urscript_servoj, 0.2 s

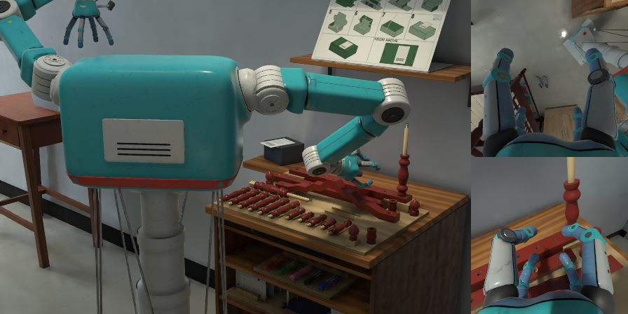R joints 31 84 -83 125 -11 -96 -76, 351 -563 132, 59 -74 -32, -58 -11 -81, 54, tips 0 -34 123, 34 0 123, 0 33 123, -34 0 123. L joints 104 70 -65 87 -67 115 -44, 439 312 505, 0 0 -100, 0 -100 0, 126, tips 0 73 123, 73 0 123, 0 -73 123, -73 0 123. Torso joints 499. Base. Camera -1502 -368 746, 95 11 -30, 11 -99 -1
servoj([0.5369, 1.4644, -1.4541, 2.1776, -0.1958, -1.6818, -1.3285]) # right
rq_move(147) # right
set_thumb([0.000, -0.034, 0.123]) # right
set_index([0.034, 0.000, 0.123]) # right
set_middle([0.000, 0.033, 0.123]) # right
set_ring([-0.034, 0.000, 0.123]) # right
servoj([1.8222, 1.2283, -1.1308, 1.5243, -1.1691, 2.0005, -0.7602]) # left
rq_move(0) # left
set_thumb([0.000, 0.073, 0.123]) # left
set_index([0.073, 0.000, 0.123]) # left
set_middle([0.000, -0.073, 0.123]) # left
set_ring([-0.073, 0.000, 0.123]) # left
set_torso([0.499])
set_base([0.000, 0.000, 0.0000])

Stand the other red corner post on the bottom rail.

servoj([0.5754, 1.4605, -1.3791, 2.2524, -0.0312, -1.6706, -1.3034]) # right
rq_move(146) # right
set_thumb([0.000, -0.034, 0.124]) # right
set_base([0.000, 0.000, -0.0006])
